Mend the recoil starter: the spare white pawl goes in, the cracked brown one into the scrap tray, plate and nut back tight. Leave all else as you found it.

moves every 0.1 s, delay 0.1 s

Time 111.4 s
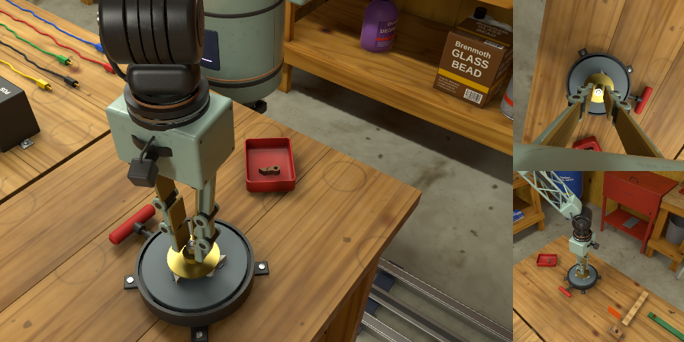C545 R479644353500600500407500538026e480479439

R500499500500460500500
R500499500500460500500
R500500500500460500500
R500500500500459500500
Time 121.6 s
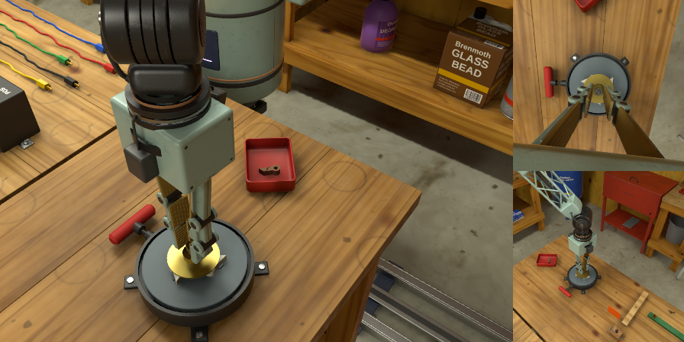C545 R479644353500600500578500438026e480479439

R500500500500494500500
hold
R500500500500501500474
hold
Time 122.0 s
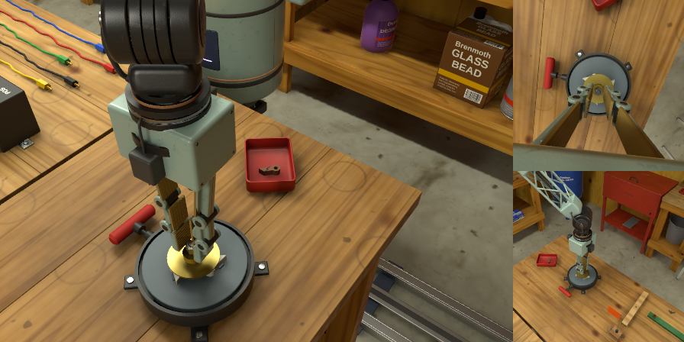C545 R479644353500600500584500446026e480479439

hold
hold
hold
hold
hold
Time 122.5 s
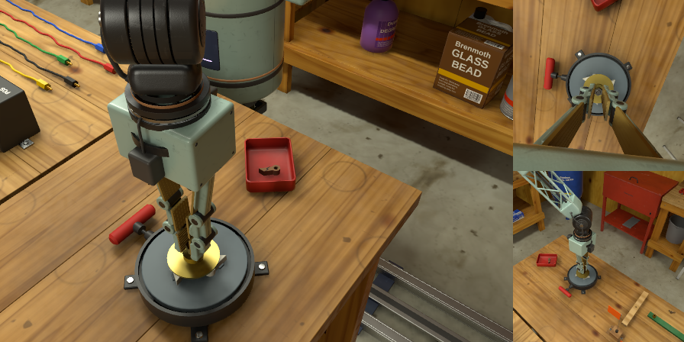C545 R479644353500600500584500446016e480479439

hold
R500500500500517500500
R500500500500534500500
R500500500500540500500
R500500500500540500500
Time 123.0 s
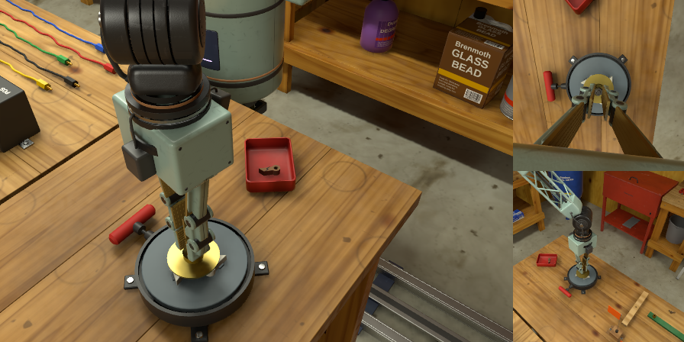C545 R479644353500600500556500417016e480479439

R500500500500540500500
R500500500500540500500
R500500500500541500500
R500500500500541500500
